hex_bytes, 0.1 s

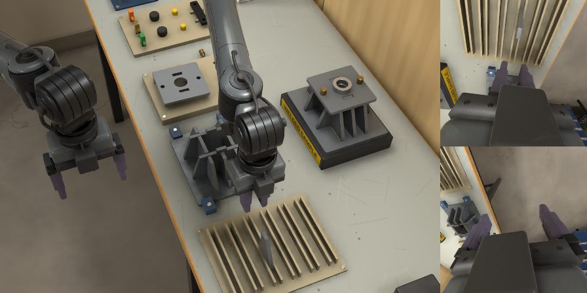R -224 824 593, 0 100 0, -93 0 -37, 94. L 59 952 634, 0 100 0, -93 0 -37, 24. Base. Camera 1070, 0 78 63, 100 1 0

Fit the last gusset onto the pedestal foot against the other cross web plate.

8008008008008008000008BF7FD813800800800BDE800800800
